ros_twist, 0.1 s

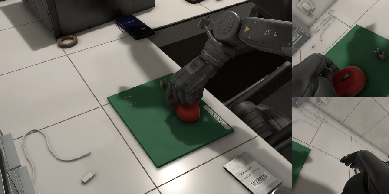R 434 20 1000, 0 0 -100, 100 0 0, 96, tips 15 -12 123, 21 106 124, 4 106 125, -13 107 122, -28 104 102. L 428 245 790, 1 0 -100, -100 -6 -1, 34, tips 13 -14 124, 13 -81 125, 7 -45 63, -10 -43 56, -22 -42 51. Camera 681 812 1339, -19 -74 -65, -96 29 -4

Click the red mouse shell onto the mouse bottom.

right_twist: {linear: {x: 0.000, y: 0.000, z: 0.000}, angular: {x: 0.00, y: 0.00, z: 0.00}}
right_gripper: {position: 0.096}
right_thumb: {thumb_x: 0.000, thumb_y: 0.000, thumb_z: 0.000}
right_index: {index_x: 0.000, index_y: 0.000, index_z: 0.000}
right_middle: {middle_x: 0.000, middle_y: 0.000, middle_z: 0.000}
right_ring: {ring_x: 0.000, ring_y: 0.000, ring_z: 0.000}
right_little: {little_x: 0.000, little_y: 0.000, little_z: 0.000}
left_twist: {linear: {x: -0.003, y: 0.007, z: 0.040}, angular: {x: 0.00, y: 0.00, z: 0.00}}
left_gripper: {position: 0.019}
left_thumb: {thumb_x: 0.000, thumb_y: 0.000, thumb_z: 0.000}
left_index: {index_x: 0.000, index_y: 0.000, index_z: 0.000}
left_middle: {middle_x: 0.000, middle_y: 0.000, middle_z: 0.000}
left_ring: {ring_x: 0.000, ring_y: 0.000, ring_z: 0.000}
left_little: {little_x: 0.000, little_y: 0.000, little_z: 0.000}
